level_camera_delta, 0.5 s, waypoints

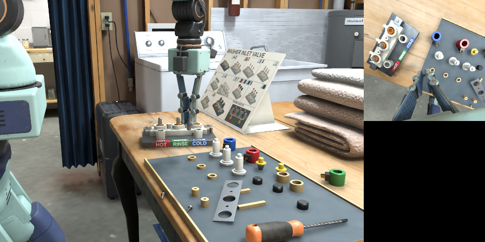R 18 235 950, 0 100 0, 83 0 -56, 11. Camera 1112, 0 25 97, 100 0 0

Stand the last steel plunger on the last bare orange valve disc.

R519495624500500500497
